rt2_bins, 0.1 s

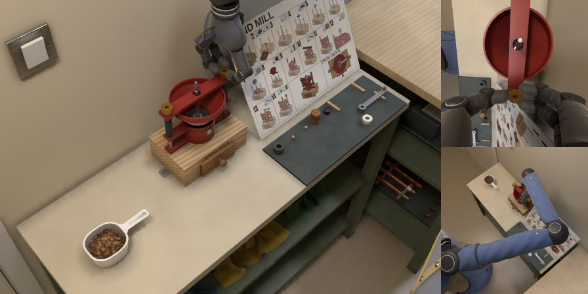R 744 -279 216, -1 0 -100, 97 -26 -1, 16, tips 0 -21 158, 15 17 160, -15 18 160. Base. Camera 243 515 1095, 34 -53 -78, -84 -55 0

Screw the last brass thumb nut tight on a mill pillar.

0 128 128 128 127 127 131 251 128 126 130 128 131 130 128 131 130 128 128 128
